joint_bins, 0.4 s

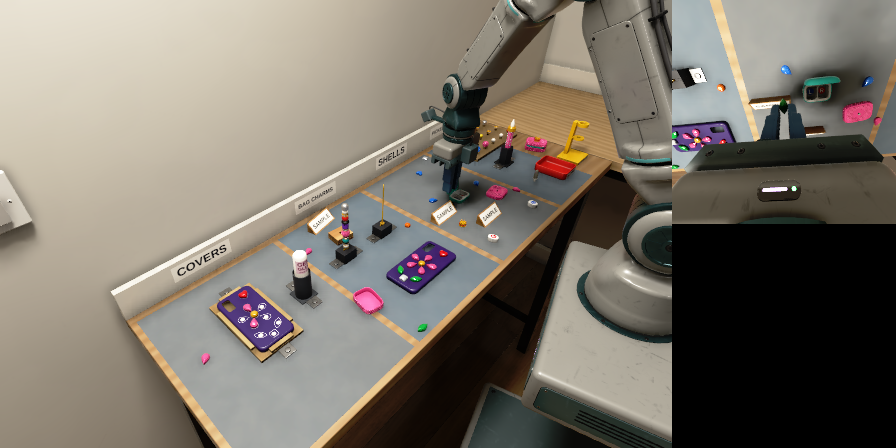R joints 5 26 -26 121 18 37 -27, 440 -187 72, 1 0 -100, -27 -96 0, 11. Torso joints 524. Base. Camera 205 657 611, 44 -66 -61, -85 -53 -4

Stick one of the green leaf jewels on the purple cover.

81 110 138 155 114 114 161 21 128 128 128 128
